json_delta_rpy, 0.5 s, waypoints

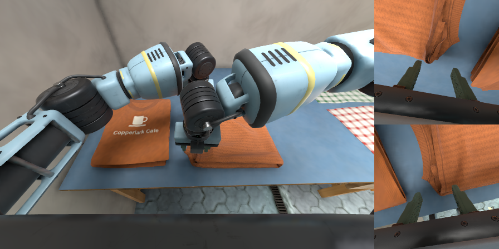R 397 -27 890, 13 -1 -99, -5 -100 0, 60. L 609 -38 889, 24 -1 -97, 5 100 0, 60. Base. Head 0 52. Camera 206 0 1254, 62 0 -78, 0 -100 0

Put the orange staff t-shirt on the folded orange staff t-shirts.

{"right": {"position": {"x": -8.1, "y": -7.1, "z": -45.1}, "rotation": {"roll": -8.6, "pitch": 8.1, "yaw": -1.6}}, "left": {"position": {"x": 3.8, "y": -4.9, "z": -46.2}, "rotation": {"roll": -7.5, "pitch": 10.2, "yaw": -1.3}, "grip": 0.58}, "base": {"forward": 0.0, "left": -0.1, "turn_left": 0.0}, "head": {"pan": -0.1, "tilt": -0.1}}
